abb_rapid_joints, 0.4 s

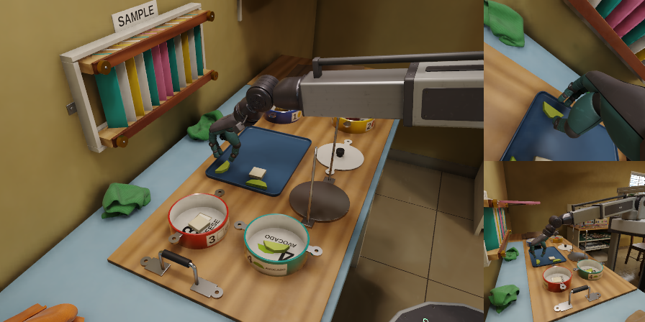R joints 22 79 180 -6 -42 9, 753 -287 67, 0 0 -100, 88 -48 0, 28, tips 15 26 122, 24 69 123, 6 69 123, -8 31 78, -18 32 70. Torso joints 694. Base. Camera 629 539 640, 8 -81 -58, -100 -8 -2
MoveAbsJ [22.4,78.9,179.9,-5.6,-42.2,8.9], vmax, fine, tool0;
g_MoveTo 27.6;
Set_thumb [15.1,26.4,122.3];
Set_index [23.7,69.2,122.8];
Set_middle [6.0,68.8,122.5];
Set_ring [-8.4,31.2,77.9];
Set_little [-18.0,32.4,70.2];
Set_torso [694.2];
Set_base [0.0,0.0,0.0];

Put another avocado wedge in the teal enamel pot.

MoveAbsJ [22.3,78.2,183.2,-5.7,-41.5,9.0], vmax, fine, tool0;
g_MoveTo 31.8;
Set_thumb [15.1,23.4,121.3];
Set_index [23.7,72.2,122.8];
Set_middle [6.0,71.8,122.5];
Set_ring [-8.6,31.2,78.0];
Set_little [-18.3,32.0,70.9];
Set_base [0.2,0.0,0.0];
